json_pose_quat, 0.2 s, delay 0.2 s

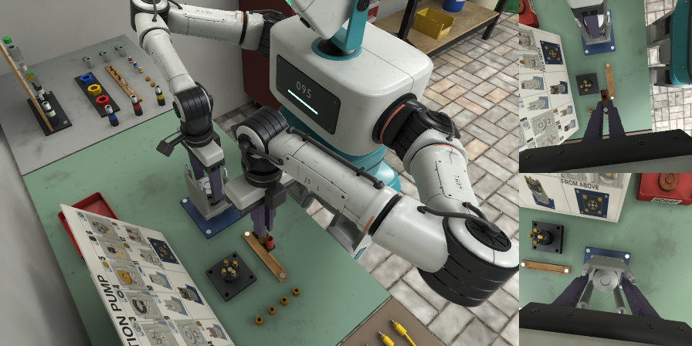R 368 -86 109, 0 0 -100, 4 -100 0, 77. L 357 146 203, 0 0 -100, -100 -4 0, 11. Base. Camera 574 458 815, -36 -54 -76, -82 57 -1
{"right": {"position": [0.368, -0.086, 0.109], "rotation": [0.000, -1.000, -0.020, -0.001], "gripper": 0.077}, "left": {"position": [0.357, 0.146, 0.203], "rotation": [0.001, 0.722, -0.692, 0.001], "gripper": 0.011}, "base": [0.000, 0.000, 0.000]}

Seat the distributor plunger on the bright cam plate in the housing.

{"right": {"position": [0.368, -0.112, 0.155], "rotation": [0.000, -1.000, -0.020, 0.000]}, "left": {"position": [0.360, 0.081, 0.214], "gripper": 0.000}}
